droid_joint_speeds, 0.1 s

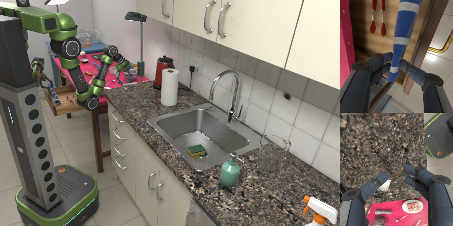R joints 7 9 141 -20 -109 -164, 450 -301 1044, 5 -1 -100, -81 59 -5, 29, tips 0 -24 145, 12 22 146, -12 22 146. L joints 45 12 87 -11 -104 -68, 449 528 780, 45 -17 -88, -82 32 -48, 8, tips 0 11 144, 12 -13 148, -12 -15 148. Torso joints 609. Base. Camera -853 -1396 1774, 76 42 -50, 51 -86 5

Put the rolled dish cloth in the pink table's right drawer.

[0.00, 0.00, 0.00, 0.00, 0.00, 0.00, 0.77, 0.000, 0.000, 0.000, 0.000, 0.000, 0.000, 0.000, 0.000, 0.000, -0.30, 0.24, -0.58, -0.52, -0.06, 0.25, 1.00, 0.000, 0.000, 0.000, 0.000, 0.000, 0.000, 0.000, 0.000, 0.000, 0.000, 0.000, 0.000, 0.00]
